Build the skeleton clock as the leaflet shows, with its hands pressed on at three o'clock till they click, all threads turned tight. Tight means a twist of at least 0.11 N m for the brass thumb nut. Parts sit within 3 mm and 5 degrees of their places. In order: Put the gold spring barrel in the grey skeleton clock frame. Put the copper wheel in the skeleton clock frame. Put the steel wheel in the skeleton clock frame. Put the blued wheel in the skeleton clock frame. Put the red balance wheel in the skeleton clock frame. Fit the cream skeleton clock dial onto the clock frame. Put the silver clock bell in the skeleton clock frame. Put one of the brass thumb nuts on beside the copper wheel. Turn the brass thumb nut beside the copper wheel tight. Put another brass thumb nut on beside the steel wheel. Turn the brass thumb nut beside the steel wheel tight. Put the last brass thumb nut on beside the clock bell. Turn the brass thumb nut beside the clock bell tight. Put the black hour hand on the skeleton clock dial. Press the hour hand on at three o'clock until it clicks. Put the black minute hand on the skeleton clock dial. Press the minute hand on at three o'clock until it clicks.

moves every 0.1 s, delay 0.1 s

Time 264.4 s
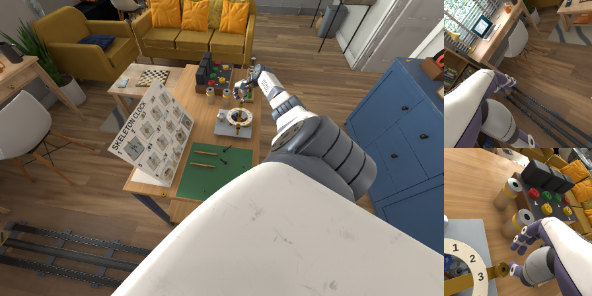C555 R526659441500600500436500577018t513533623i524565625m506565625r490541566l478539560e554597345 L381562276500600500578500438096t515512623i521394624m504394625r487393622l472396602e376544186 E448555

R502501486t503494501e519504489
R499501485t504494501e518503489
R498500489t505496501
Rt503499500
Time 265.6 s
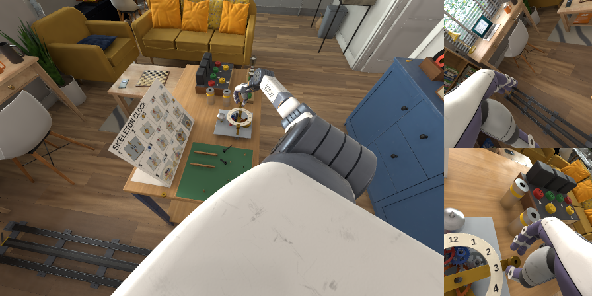C555 R525659435500600500436500577026t514525625i524565625m506565625r490541566l478539560e561600340 L381563276500600500578500438096t515512623i521394624m504394625r487393622l472396602e376545186 E448555

R490500512t501508498
R494500515t499511498
R499500516t496513498
R505501513t494511498
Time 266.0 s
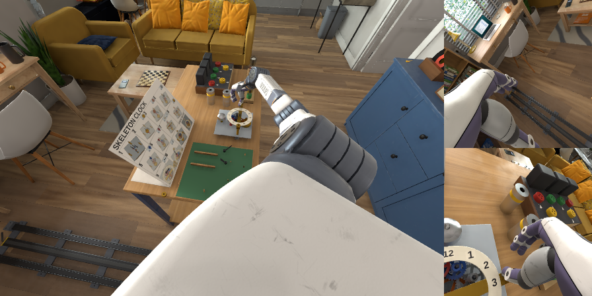C555 R521659439500600499436500577027t520524625i524565625m506565625r490541566l478539560e555599344 L381563276500600500578500438096t515512623i521394624m504394625r487393622l472396602e376544187 E448555

R511501508t492507498
R513500502t498499500
R513499496t500495501
R511500492t501495501
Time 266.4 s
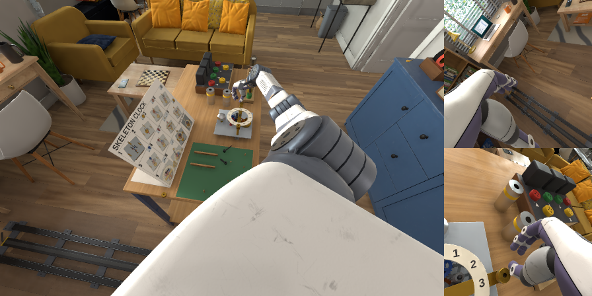C555 R524660442500600500436500577017t514533623i524565625m506565625r490541566l478539560e552596346 L381563276500600500578500438096t515512623i521394624m504394625r487393622l472396602e376544186 E448555

R508501489t502495501
R505501487t502494502
R500501486t504493502
R495500488t505494502
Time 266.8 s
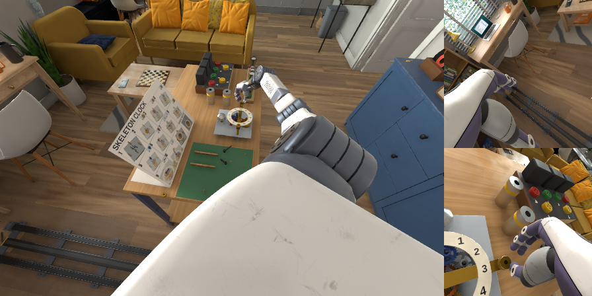C555 R527659438500600500436500577019t512531623i524565625m506565625r490541566l478539560e559598342 L381563276500600500578500438096t515512623i521394624m504394625r487393622l472396602e376544186 E448555

R490500492t505497501
R488500498
R487501503t502501499
R489500508t501503499
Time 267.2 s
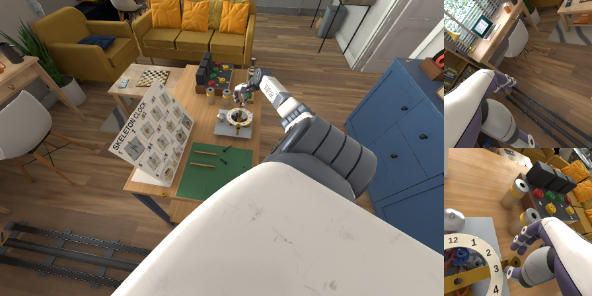C555 R524660435500600500436500577026t517524626i524565625m506565625r490541566l478539560e561600341 L381563276500600500578500438096t515512623i521394624m504394625r487393622l472396602e376544187 E448555

R492500512t499505499
R495500514t498507499
R500500514t495509498
R505500512t493508498
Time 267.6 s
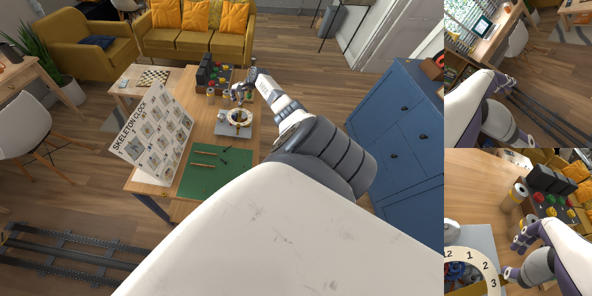C555 R521660439500600500436500577027t521523625i524565625m506565625r490541566l478539560e555599344 L381563276500600500578500438096t515512623i521394624m504394625r487393622l472396602e376544187 E448555

R511500509t491507498
R515500504t490506499
R514501496t496500500
R512500491t500497501
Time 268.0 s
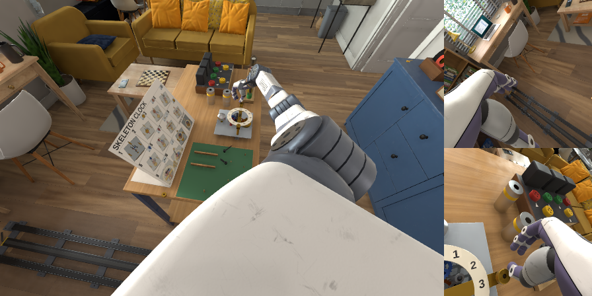C555 R524660442500600500436500577018t514532623i524565625m506565625r490541566l478539560e552596346 L381563276500600500578500438096t515512623i521394624m504394625r487393622l472396602e376544186 E448555

R508500489t502496501
R504501488t503495502
R499501488t504495501
R495500489t506496501
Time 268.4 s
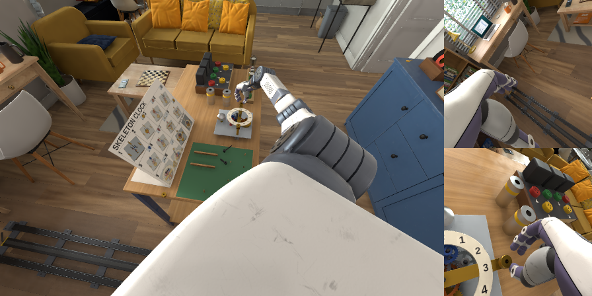C555 R527660438500600500436500577020t511531624i524565625m506565625r490541566l478539560e559598342 L381563276500600500578500438096t515512623i521394624m504394625r487393622l472396602e376544186 E448555

R490499492
R488499498t504501500
R487500503
R489500508t501503500
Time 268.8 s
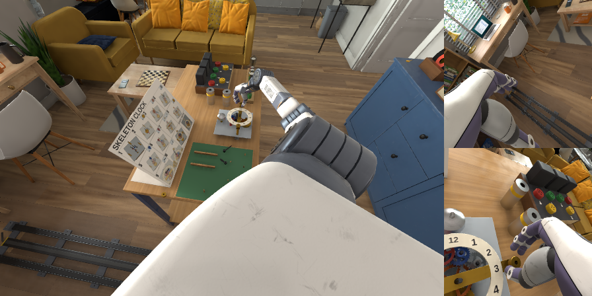C555 R524660435500600500436500577026t517525625i524565625m506565625r490541566l478539560e561600340 L381563276500600500578500438096t515512623i521394624m504394625r487393622l472396602e376544187 E448555

R491501512t500505499
R496501514t498507499
R500500515t495508499
R505500512t493507499
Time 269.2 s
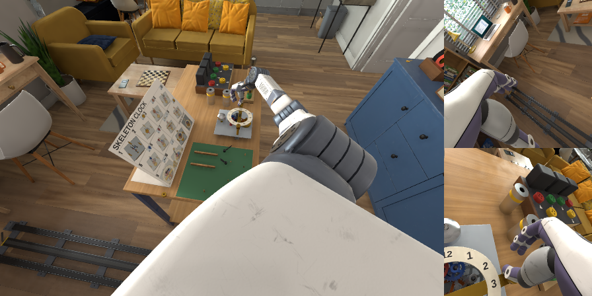C555 R521660439500600500436500577026t521525625i524565625m506565625r490541566l478539560e555599344 L381563276500600500578500438096t515512623i521394624m504394625r487393622l472396602e376544187 E448555

R511500508t491505499
R513501501
R513500496t498498500
R511500492t501497500
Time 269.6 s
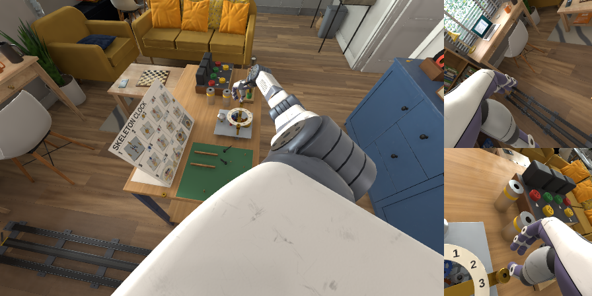C555 R524660442500600500436500577018t513532624i524565625m506565625r490541566l478539560e552596346 L381563276500600500578500438096t515512623i521394624m504394625r487393622l472396602e376544186 E448555

R509500489t502495501
R505501487t503493501
R502501485t504490502
R498500486t505491502
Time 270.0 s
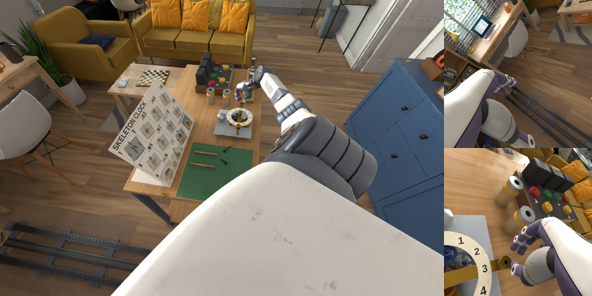C555 R528660438500600500436500577017t511533623i524565625m506565625r490541566l478539560e559598342 L381563276500600500578500438096t515512623i521394624m504394625r487393622l472396602e376544186 E448555

R498499492t505495501
Rt501501500
Rt499503500
hold
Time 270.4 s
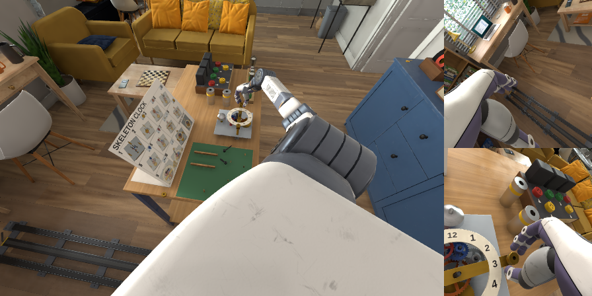C555 R527660435500600500436500577026t517525625i524565625m506565625r490541566l478539560e562600340 L381563276500600500578500438096t515512623i521394624m504394625r487393622l472396602e376545187 E448555

hold
R500500499500498500500t499502500m500499500
R500500499500495500500
R500500500500488500500
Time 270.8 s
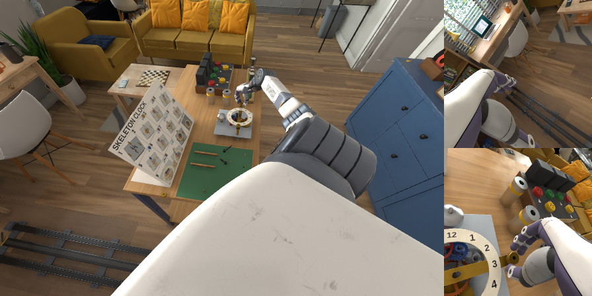C555 R527660435500600500435500576023t515528625i524565625m506565625r490541566l478539560e562600340 L381563276500600500578500438096t515512623i521394624m504394625r487393622l472396602e376544186 E448555

R500500501500480500500
R500500501500475500500
R500500501500475500500
R499500500500483500500
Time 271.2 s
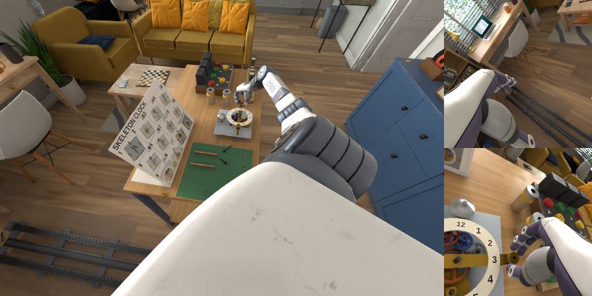C555 R527660435500600500419500558021t515529625i524565625m506565625r490541566l478539560e557597344 L381563276500600500578500438096t515512623i521394624m504394625r487393622l472396602e376544186 E448555

hold
R500500499
hold
hold
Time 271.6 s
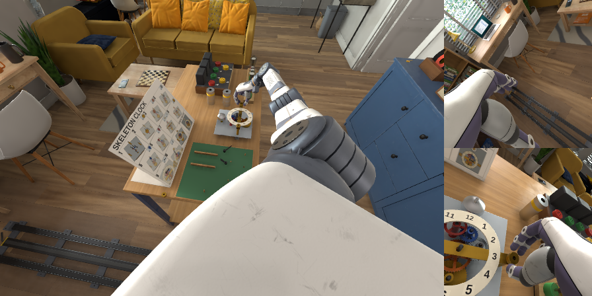C555 R527660435500600500411500546021t515528625i524565625m506565625r490541566l478539560e552593349 L381563276500600500578500438096t515512623i521394624m504394625r487393622l472396602e376544186 E448555

Rt500506499i500495500m500495500
Rt500506500
Rt500501500i500495500m500495500
Ri500499500m500495500
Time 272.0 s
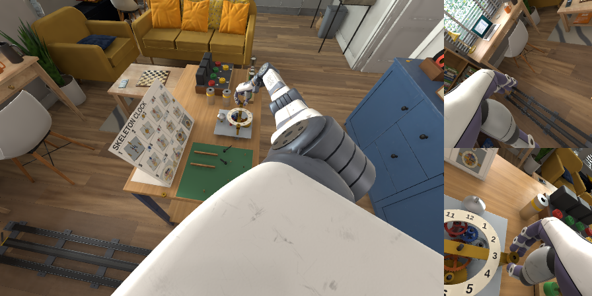C555 R527660435500600500411500546016t515531625i524562626m506561625r490541566l478539560e552593349 L381563276500600500578500438096t515512623i521394624m504394625r487393622l472396602e376544186 E448555

Rt500503499i500499500m500499500
Rt501513497i499495498m500497498r500500499l500500499
Rt502521494i498491497m500494496r500500497l501500497
Rt502521493i498490497m500492496
R500500500500503500500t502521493r500500497l501501497
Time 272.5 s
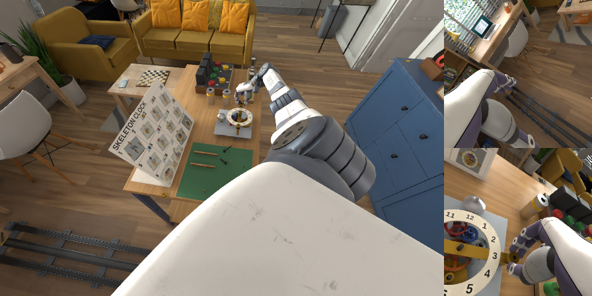C555 R527660435500600500411500546013t515532625i524561625m506559625r490541565l479539559e552593349 L381563276500600500578500438096t515512623i521394624m504394625r487393622l472396602e376544186 E448555

R500501500500508500500r500500497l501501497
R500502500500516500500i498489496m499492496r500500497
R500502500500525500500t503521492m499491496r500500497l500500498
R499502499500534500500t504524491i498488496m499490496r500500497l500500498
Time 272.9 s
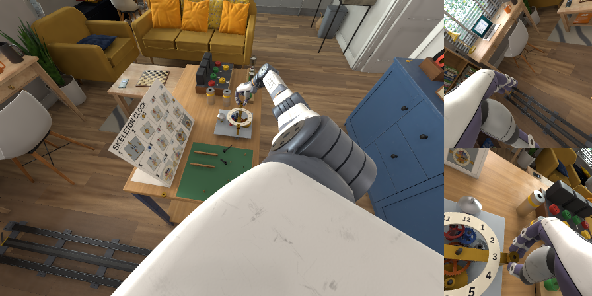C555 R527660435500600499417500555012t513532625i524561626m507559625r490541561l479540555e556596346 L381563276500600500578500438096t515512623i521394624m504394625r487393622l472396602e376544186 E448555

R499502500500540500500t506526490i498487495m499489495l500500498e517523475
R499501500500543500500t508526490r500501497l500501498e504526477
R500501500500545500500t511525490
R500501501501547500500t513525490m500488494l500501499
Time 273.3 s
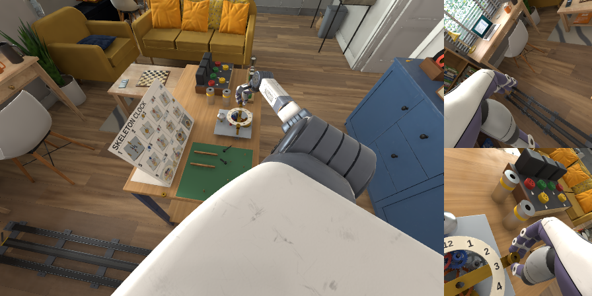C555 R527660435500600499455501589010t508534624i524559625m506559625r491541558l479540552e562604336 L380562276500600500578500438096t515512623i521394624m504394625r487393622l472396602e376544186 E448555

R499501501501549500500t514524491i497487495r499501499l500501499
R499500501500550499500
R498500501500549499500t516524491m499491496r499501499
R496500501500549499500i496485494m499495498r500501499
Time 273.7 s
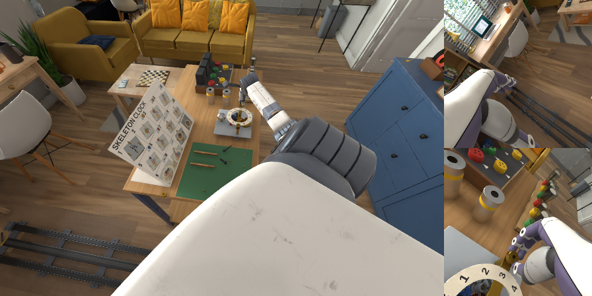C555 R528660435499600500519500598005t508537623i525559625m506554623r490542556l478542551e554611334 L380562276500600500578500438096t515512623i521394624m504394625r487393622l472396602e376544187 E448555

R495499501500549500500t510522491i497487495m500495498
R495499502500549500500
R494499503500544500500m500495498
R494498503500535499500t512518493i497488496
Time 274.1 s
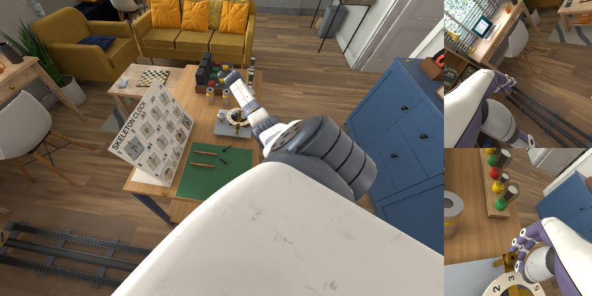C555 R528660435499600500577501564000t505542621i524557625m506551622r490543556l478542551e536610339 L380562276500600500578500438096t515512623i521394624m504394625r487393622l472396602e376544187 E448555

R494498502500521499500
Rt513517494m499493497
R495499503i497488496m499491496
hold
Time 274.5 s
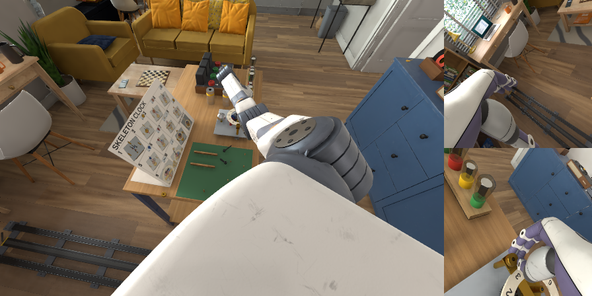C555 R528660434500600500593499535000t503545620i524556625m507554624r490543556l478542551e526603345 L380562276500600500578500438096t515512623i521394624m504394625r487393622l472396602e376544187 E448555

Rt514516494
Rm499489495
R495500502500498501500t514513496i498491496m499492496r500500501l500500501
R495500502500496501500t512500501i499499498m499500499r500499502
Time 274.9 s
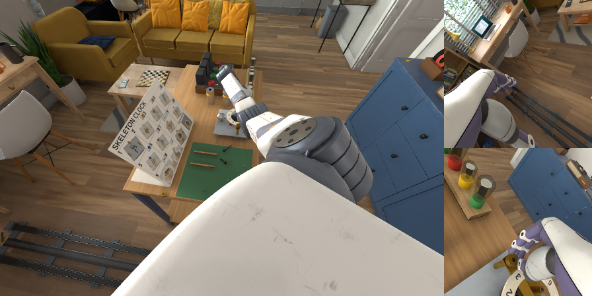C555 R528660435501600500593499536000t503546620i524555625m507554624r490543556l478542551e526602345 L380562276500600500578500438096t515512623i521394624m504394625r487393622l472396602e376544187 E448555

R495500502500492501500t510488504i500507500m499508501r500498505l501498505
R495500502500487500500t509484504i500508500m500509501r500498508l501498507
R495500503500477500500t511483504i500508501r500499507
R496500503500467500500t515485503i500504500l500499504
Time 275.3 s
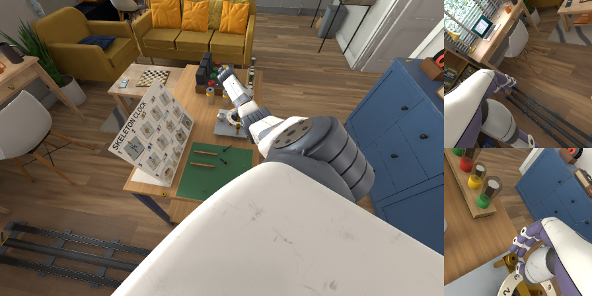C555 R528660435500600500588500548013t505534623i524563625m506562625r490540563l479540557e529606343 L380562276500600500578500438096t515512623i521394624m504394625r487393622l472396602e376544187 E448555

R499500502499460500500t513492501i500501500r500500502l500500502
R501500500500457500500t503500500m500501500l500500501
R502499499500457500500t498503500
R501500499500458500500t496504500e541498490
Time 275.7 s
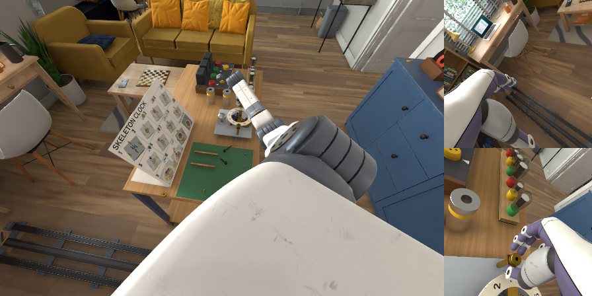C555 R527660435500600500550500587024t518526624i524565625m507564625r490540566l479539560e542612336 L381562276500600500578500438096t515512623i521394624m504394625r487393622l472396602e376544186 E448555

R500500500500460500500
R500500500500461501500
R500500501500472501500
R501499501500486501500
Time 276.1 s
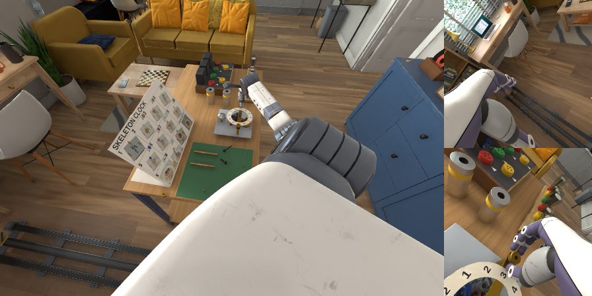C555 R527660435500600500498500600022t515528624i524565625m507565625r490540566l479539560e557610333 L381563276500600500578500438096t515512623i521394624m504394625r487393622l472396602e376544186 E448555

hold
Rt499501500
hold
Rt500505500i500496500m500495500
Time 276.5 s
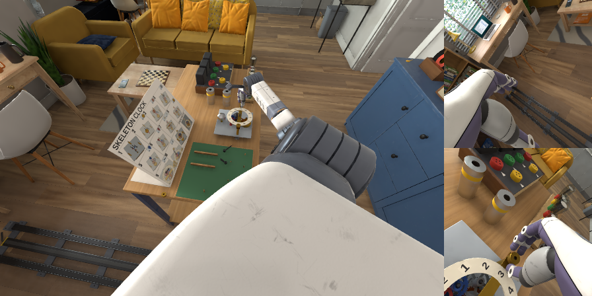C555 R527660435500600500491500600022t515528625i524565625m507565625r490540566l479539560e559609334 L381563276500600500578500438096t515512623i521394624m504394625r487393622l472396602e376544186 E448555

Rt500501500
R500500500i500496500m500495500
Ri500495500m500495500
Rm500499500
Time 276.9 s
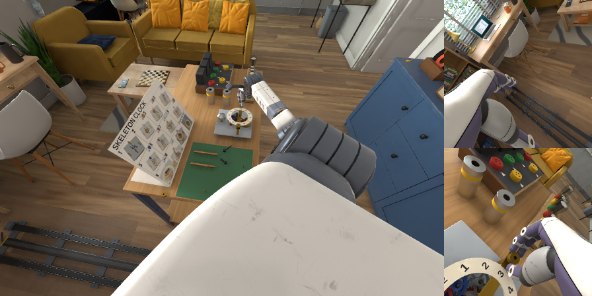C555 R527660435499600500491500600017t515529625i524561625m507560625r490540566l479539560e559609334 L381562276500600500578500438096t515512623i521394624m504394625r487393622l472396602e376544186 E448555

Rt501507498i499498499m500498498
Rt502517495i498495498m499494497r500500498l500500498
Rt502521493i498493497m499492496r500500497l501500497
R500500500500501500500t502519494r500500497
R500500501500506500500i499492497r500500497l501501497
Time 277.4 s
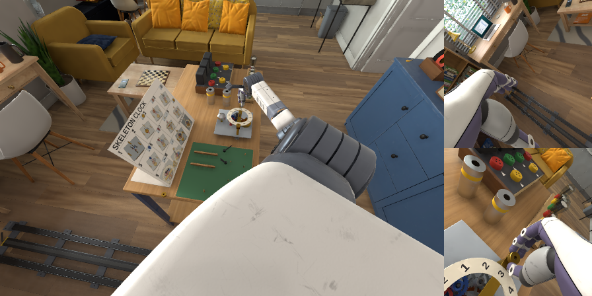C555 R527660435500600500491500600013t515531624i524560625m506559625r490540564l479539558e559609334 L381562276500600500578500438096t515512623i521394624m504394625r487393622l472396602e376544186 E448555

R499500501500513500500r500500497
R499500500500523500500r500500497l500500498
R499500500500533500500t504520493i498491497m500492497r500500497l500500498
R500501501500545499500t505523492i498490496m500490496l500500498
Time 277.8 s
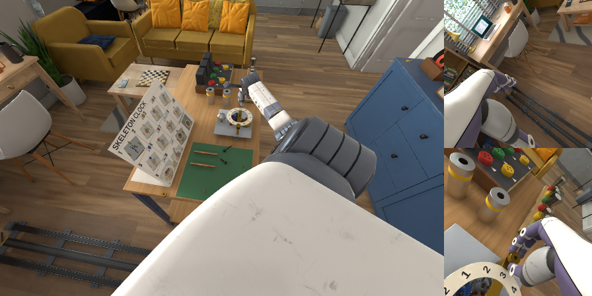C555 R527660435499600500508500600013t513531624i524559625m506558624r490540560l479540555e556610333 L381562276500600500578500438096t515512623i521394624m504394625r487393622l472396602e376544186 E448555

R500501501500553499500t505524492m499489495r500501498l500501498
R500500500500556499500t508525491m499488494r500501498l500501498
R500500500500555500500t511524491i497491497
R500500501500549500500t514523492m500487494r499501499l500501499
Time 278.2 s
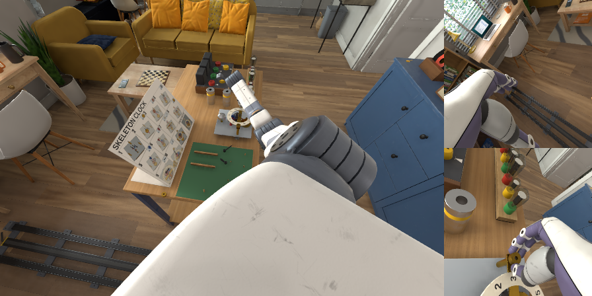C555 R527660435499600500569500573010t507533623i525557624m506559625r490541558l479541552e539611338 L381563276500600500578500438096t515512623i521394624m504394625r487393622l472396602e376544187 E448555

R499500501500538499500
R498499502500522499500t517522492i497489495m499491496r500501499
hold
Rt511520492i498490496r500502499
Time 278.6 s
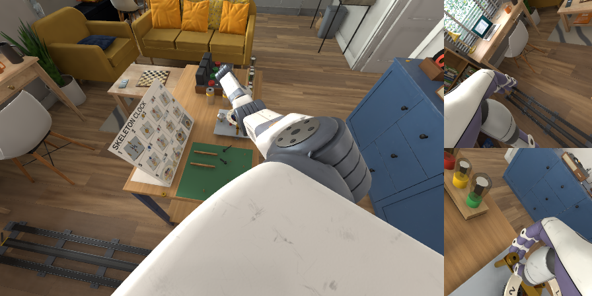C555 R527660435500600500596500527006t506536622i523558625m507555624r490542556l478542551e523599347 L381562276500600500578500438096t515512623i521394624m504394625r487393622l472396602e376544187 E448555

hold
Rt512519493
R499499502t512515495i499492497m500495497r500500501
R500500501t511503500i499500499m500504500r500498504l500499501
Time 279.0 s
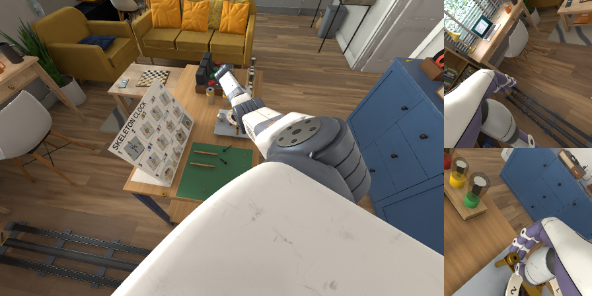C555 R527660434501600500597499526004t504538621i524559625m506555623r490543556l478542551e522599348 L381562276500600500578500438096t515512623i521394624m504394625r487393622l472396602e376544187 E448555

R500500500t510490503i500509501m500512502r500497508l500499504
R500499501t510487503i500510501m500514502r500498505l501498507
R499493500499498501500t510487502i500510501
R498483497499495500500i500504500r500500502
